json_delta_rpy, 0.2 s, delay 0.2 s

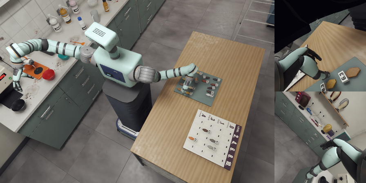R 440 -345 1429, 0 0 -100, 100 0 0, 81, tips 13 -10 103, 18 89 104, 3 90 105. L -181 463 955, 4 1 -100, -99 -12 -4, 28, tips 13 -11 105, 13 -67 105, 6 -36 63. Base. Camera 553 592 2213, -39 -33 -86, -48 87 -12

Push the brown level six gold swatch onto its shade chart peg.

{"left": {"position": {"x": -6.9, "y": -4.3, "z": -8.5}, "rotation": {"roll": -0.2, "pitch": 0.0, "yaw": -2.0}}}
